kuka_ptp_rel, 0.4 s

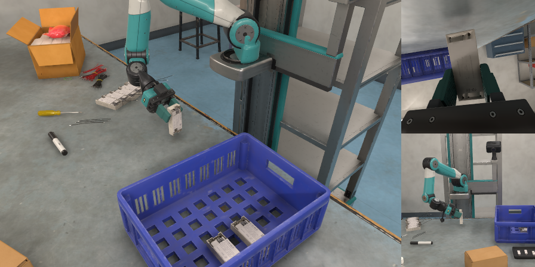R joints 32 57 121 -58 36 72, 550 -73 845, -11 88 -46, -99 -12 0, 40. Torso joints 643. Camera 1024 659 1394, -51 -63 -59, -77 63 -1

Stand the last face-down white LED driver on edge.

PTP_REL {A1 -0.01, A2 1.15, A3 -0.27, A4 0.53, A5 -0.48, A6 -0.91}
GRIP(0.2)
